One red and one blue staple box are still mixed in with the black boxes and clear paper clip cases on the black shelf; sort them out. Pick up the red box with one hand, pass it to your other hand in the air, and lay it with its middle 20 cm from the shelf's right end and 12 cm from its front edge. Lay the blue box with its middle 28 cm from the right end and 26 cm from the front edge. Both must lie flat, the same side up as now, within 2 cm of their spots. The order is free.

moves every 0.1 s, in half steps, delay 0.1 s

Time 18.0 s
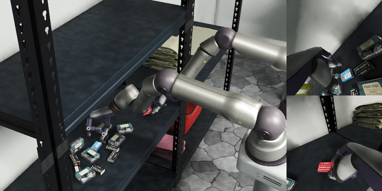C535 R515801653438574474475513596005t516530637i524571638m506532579r489528570 L452794591481591463597511478021t516479637i525419638m506464599r489470588

L498518496
hold
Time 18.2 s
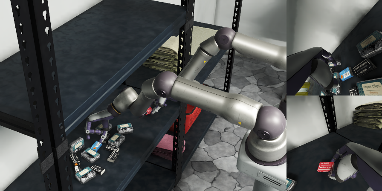C535 R515801653438574474475513596005t516530637i524571638m505532579r489528570 L451796590482591462597511479021t516479637i525419638m506464599r489470588

hold
hold
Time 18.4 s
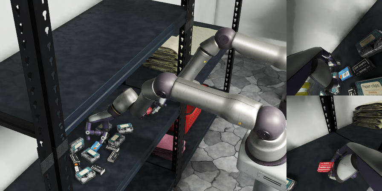C535 R515801653438574474475513596005t516530637i524571638m505532579r489528570 L451797590481591462597511479021t516479637i525419638m506464599r489470588

hold
R500502500
R502504502
R502506504
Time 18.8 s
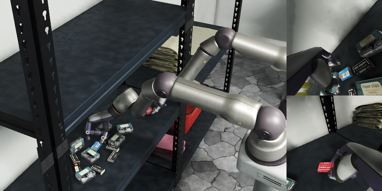C535 R515802653438574474475514596005t516530637i524571638m505532579r489528570 L451797590481591462597511479021t516479637i525419638m506464599r489470588

R502508504
R500510502
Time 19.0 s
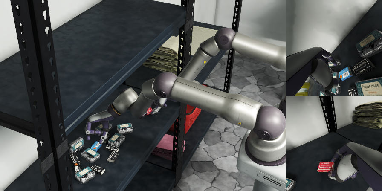C535 R515802653438574474475514596005t516530637i524571638m505532579r489528570 L451797590481591462597511479021t516479637i525419638m505464599r489470588

R500510502
R500510500
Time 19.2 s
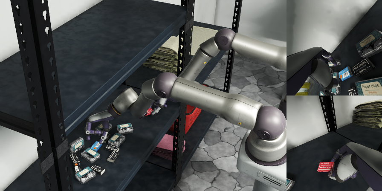C535 R515803653438574474475514596005t516530637i524571638m505532579r489528570 L451797590481591462597511479021t516479637i525419638m505464599r489470588

R500510500
R500510500
